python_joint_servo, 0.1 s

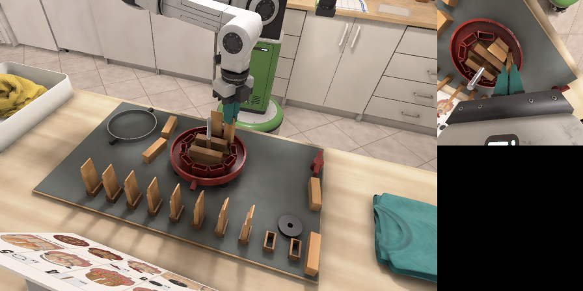R joints 61 100 -88 141 98 -84 29, 695 2 150, -1 0 -100, -78 63 0, 7. Torso joints 382. Base. Camera 1292 96 614, -71 -15 -69, -24 97 5
arm.servo_j([1.067, 1.738, -1.538, 2.470, 1.705, -1.465, 0.502])
arm.gripper.move(0.007)
torso.move(0.382)
base.move(0.000, 0.000, 0.000)

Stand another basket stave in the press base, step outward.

arm.servo_j([1.077, 1.723, -1.550, 2.473, 1.687, -1.456, 0.496])
arm.gripper.move(0.000)
